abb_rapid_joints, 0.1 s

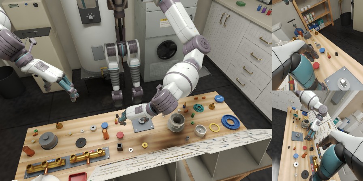R joints -33 104 26 117 116 -38 -38, 528 -355 331, 0 1 -100, 53 85 1, 119, tips 21 -14 152, 30 130 154, 6 130 155. L joints 59 23 -63 79 90 -76 -53, 612 -46 122, -18 1 -98, 16 99 -2, 92, tips 22 -2 154, 33 -115 155, 9 -114 154. Torso joints 564. Camera 1079 -138 835, -68 15 -72, 23 97 -2
T_ROB_R: MoveAbsJ [-33.1,104.1,25.8,116.8,116.3,-38.4,-38.2], vmax, fine, tool0;
T_ROB_R: g_MoveTo 119.0;
T_ROB_R: Set_thumb [21.3,-13.6,151.9];
T_ROB_R: Set_index [29.9,129.6,153.6];
T_ROB_R: Set_middle [5.8,130.3,154.5];
T_ROB_L: MoveAbsJ [58.9,22.9,-62.9,79.3,90.2,-75.7,-52.8], vmax, fine, tool0;
T_ROB_L: g_MoveTo 92.2;
T_ROB_L: Set_thumb [21.7,-2.1,153.6];
T_ROB_L: Set_index [33.4,-115.1,154.7];
T_ROB_L: Set_middle [9.0,-114.1,154.5];
Set_torso [564.1];

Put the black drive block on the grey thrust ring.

T_ROB_R: MoveAbsJ [-33.0,103.9,25.8,116.8,116.2,-38.4,-38.2], vmax, fine, tool0;
T_ROB_R: Set_thumb [21.2,-13.5,151.9];
T_ROB_R: Set_index [30.0,129.5,153.6];
T_ROB_R: Set_middle [5.7,130.2,154.5];
T_ROB_L: MoveAbsJ [59.7,19.7,-63.1,76.4,87.2,-72.9,-53.2], vmax, fine, tool0;
T_ROB_L: g_MoveTo 74.6;
T_ROB_L: Set_thumb [21.7,-13.1,153.6];
T_ROB_L: Set_index [33.3,-106.1,154.7];
T_ROB_L: Set_middle [9.1,-103.1,154.5];
